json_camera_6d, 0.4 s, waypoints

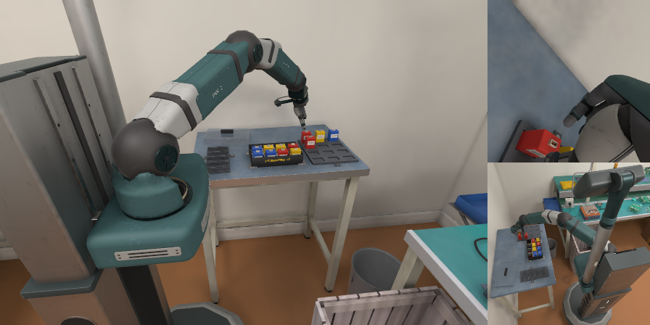R 261 -166 1097, 32 87 38, 19 -45 87, 23, tips 15 21 124, 15 73 125, 6 43 74. Base. Camera 497, -3 -87 -49
{"arm": {"position": [0.261, -0.166, 1.097], "rotation": [-0.928, 0.207, 0.309, 0.191, -0.448, 0.874], "gripper": 0.023, "thumb": [0.015, 0.021, 0.124], "index": [0.015, 0.073, 0.125], "middle": [0.006, 0.043, 0.074]}, "base": [0.000, 0.000, 0.000]}

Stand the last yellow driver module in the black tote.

{"arm": {"position": [0.261, -0.166, 1.097], "rotation": [-0.928, 0.208, 0.309, 0.191, -0.448, 0.874], "gripper": 0.023, "thumb": [0.015, 0.020, 0.124], "index": [0.015, 0.073, 0.125], "middle": [0.006, 0.043, 0.073]}, "base": [0.076, 0.000, 0.000]}
